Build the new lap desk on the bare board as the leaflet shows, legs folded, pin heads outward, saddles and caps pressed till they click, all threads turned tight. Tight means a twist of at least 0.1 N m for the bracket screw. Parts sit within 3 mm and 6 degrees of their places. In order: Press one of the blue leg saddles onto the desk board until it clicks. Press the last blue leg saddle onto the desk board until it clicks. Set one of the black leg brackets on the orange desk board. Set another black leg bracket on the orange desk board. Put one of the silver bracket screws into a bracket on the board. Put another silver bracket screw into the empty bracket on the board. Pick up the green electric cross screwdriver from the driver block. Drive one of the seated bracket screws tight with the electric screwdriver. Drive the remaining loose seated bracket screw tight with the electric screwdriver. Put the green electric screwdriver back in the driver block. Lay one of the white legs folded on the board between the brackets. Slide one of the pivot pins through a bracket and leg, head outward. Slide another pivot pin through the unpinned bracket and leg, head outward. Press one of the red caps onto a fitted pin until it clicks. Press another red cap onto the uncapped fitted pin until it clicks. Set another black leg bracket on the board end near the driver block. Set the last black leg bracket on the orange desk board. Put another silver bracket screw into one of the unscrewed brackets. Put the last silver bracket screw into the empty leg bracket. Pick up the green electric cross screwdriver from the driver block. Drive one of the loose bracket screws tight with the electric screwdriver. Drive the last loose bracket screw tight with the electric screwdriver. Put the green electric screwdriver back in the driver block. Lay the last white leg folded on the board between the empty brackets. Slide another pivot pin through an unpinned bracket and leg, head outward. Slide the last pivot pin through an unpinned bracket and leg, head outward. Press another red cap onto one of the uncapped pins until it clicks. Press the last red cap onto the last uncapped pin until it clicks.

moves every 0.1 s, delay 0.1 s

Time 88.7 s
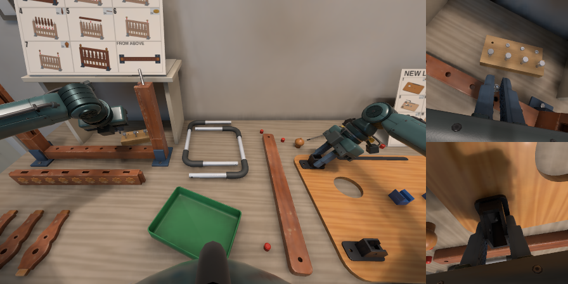C540 R591610352450587502498501400025e622559276 L421586367482576563596501527009e380542277 E500540

R500502500500500500524
hold
hold
hold
hold
hold
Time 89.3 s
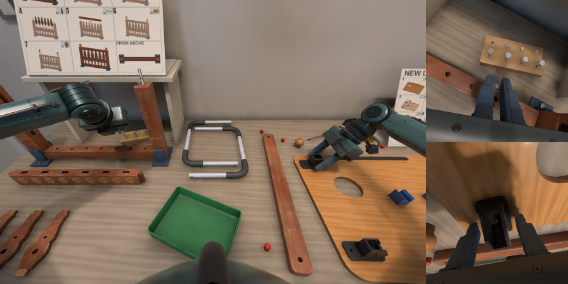C540 R590610351450587502498501400049e622559276 L421586367482576563596501527009e380542277 E500540

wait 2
R500483500 L515500483
R500467499500500499500e504485499 L530500465
R499465495500499493500 L536499456500500501500
R496475490500499486500 L535500456
R494481487500500483500 L536501457
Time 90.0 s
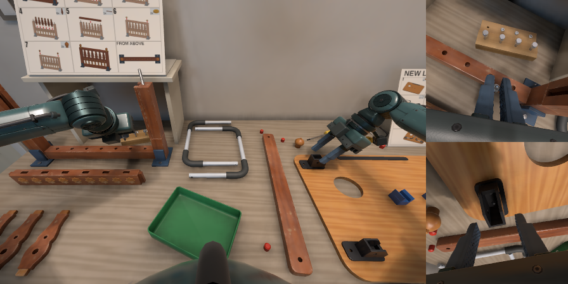C540 R590600351454589502498501400049e624555276 L430586356482576563596501527009e379542277 E500540

R493482484499500482500 L534501459
R492483482499500482500 L522500474
R490484480499500482500 L508500490
R487484476499500482500
R484484474500500484500
